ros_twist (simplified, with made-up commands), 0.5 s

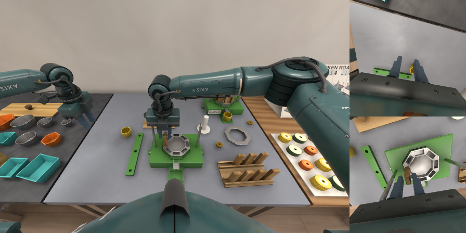R 426 39 134, 0 0 -100, -1 -100 0, 24. L 476 355 151, 0 0 -100, 100 -1 0, 31. Base. Head 0 43. Camera 112 0 526, 73 0 -68, 0 -100 0

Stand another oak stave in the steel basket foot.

right_twist: {linear: {x: -0.047, y: -0.089, z: 0.063}, angular: {x: 0.00, y: 0.00, z: 0.56}}
right_gripper: {position: 0.028}
left_twist: {linear: {x: 0.000, y: 0.000, z: 0.000}, angular: {x: 0.00, y: 0.00, z: 0.00}}
left_gripper: {position: 0.031}
cmd_vel: {linear: {x: 0.000, y: 0.000}, angular: {z: 0.000}}
head: {pan: 0.00, tilt: 0.00}
